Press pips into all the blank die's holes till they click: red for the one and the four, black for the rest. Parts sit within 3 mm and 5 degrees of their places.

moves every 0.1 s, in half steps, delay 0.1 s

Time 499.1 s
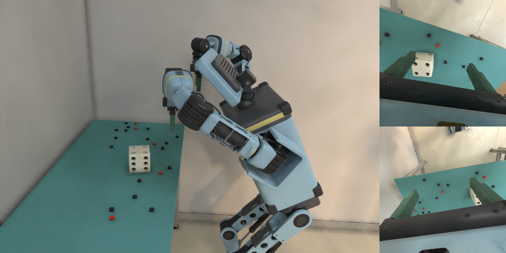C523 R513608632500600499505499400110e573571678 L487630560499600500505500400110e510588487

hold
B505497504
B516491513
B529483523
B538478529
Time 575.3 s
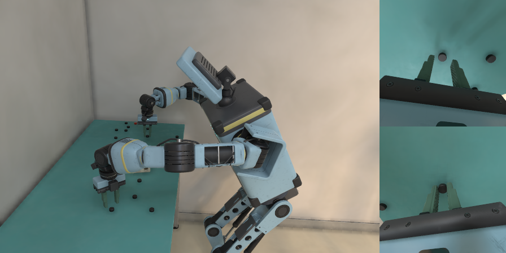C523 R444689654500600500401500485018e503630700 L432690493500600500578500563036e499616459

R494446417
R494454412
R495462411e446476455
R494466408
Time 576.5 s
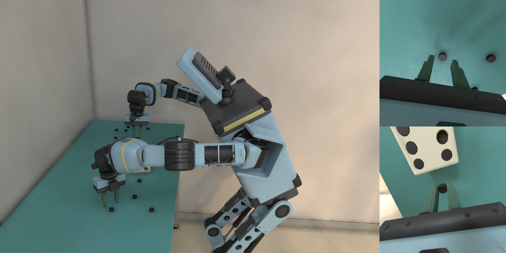C523 R440669591501600500401501485018e470619659 L432690493500600500578500563036e499615460

R494506417
R495506442
R497504465
R498504486
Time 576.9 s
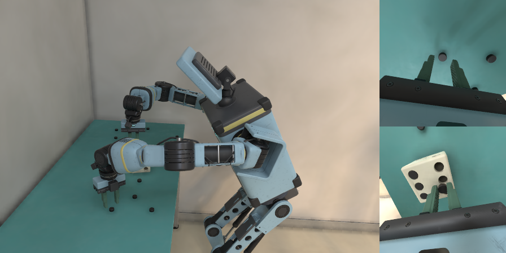C523 R438670576500600500401500485018e466619647 L432690492500600500578500563036e499615460

hold
R502500501
hold
R500500500
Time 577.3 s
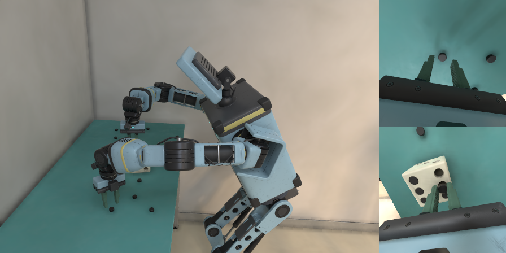C523 R439670574500600500401500485018e466619646 L432690493500600500578500563036e499615460

R497504501 L500508500
R498508499500502500500 L501518498
R500512500500508500500 L501522498
R500516500500516500500 L500522500
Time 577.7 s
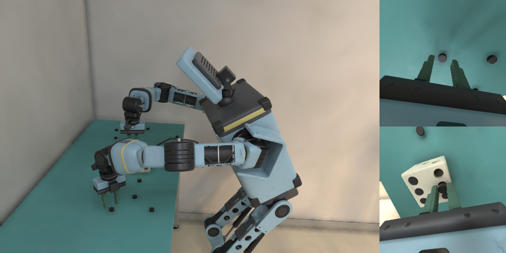C523 R438671574500600500401500487018e466620646 L432692493500600500578500563036e498616459

R500512500500526500500 L500518500
R500504500500530500500 L500512500
R501502498500520500500
hold
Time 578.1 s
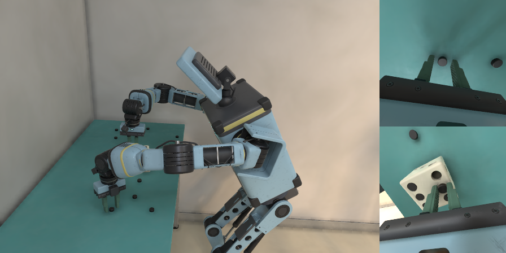C523 R438673575500600500400500505018e466621646 L432696493500600500578500563036e498618460

hold
R500500500498500499510
R500500500498500499507
hold
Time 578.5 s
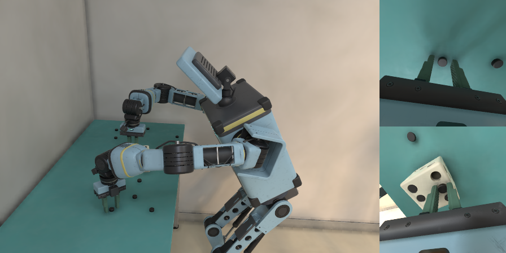C523 R438674574500600500400500507028e466621646 L432696493500600500578500563036e498618460

hold
R500498500
R500494500 L500498500
R500492500500500500483 L500492500
